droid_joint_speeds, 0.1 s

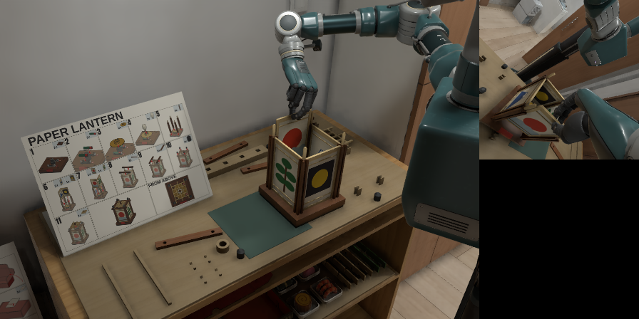R joints 102 63 -106 91 138 -95 -131, 445 -238 255, 11 32 -94, -88 47 6, 0, tips 15 37 124, 23 52 125, 6 53 124, -10 43 56, -22 42 51. Torso joints 699. Base. Camera 50 780 881, 39 -71 -58, -88 -48 0

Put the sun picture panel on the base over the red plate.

[-0.10, 0.00, 0.00, 0.00, -0.05, 0.07, -0.06, 1.00, 0.000, 0.000, 0.000, 0.000, 0.000, 0.000, 0.000, 0.000, 0.000, 0.000, 0.000, 0.000, 0.000, 0.000, 0.000, 0.000, 0.000, 0.000, 0.00]
